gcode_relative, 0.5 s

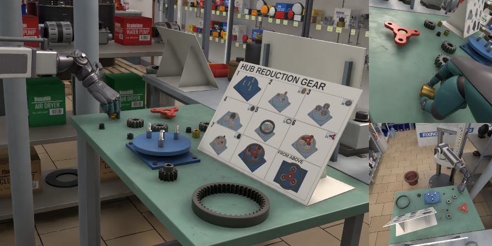R 457 489 16, 10 25 -96, 93 -36 0, 3, tips 15 30 121, 17 64 123, 6 33 79, -8 29 71, -17 30 62. Base. Camera 982 -986 480, -17 94 -30, 98 19 5

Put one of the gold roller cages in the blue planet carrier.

G91 G1 X0.0 Y-0.2 Z7.1 A0.0 B0.0 C0.0 S0.0
M100 (index) 0.5 -1.0 -0.3
M100 (middle) 0.1 -1.3 -5.7
M100 (ring) 0.3 -1.1 -4.9
M100 (little) 0.0 0.5 -2.7
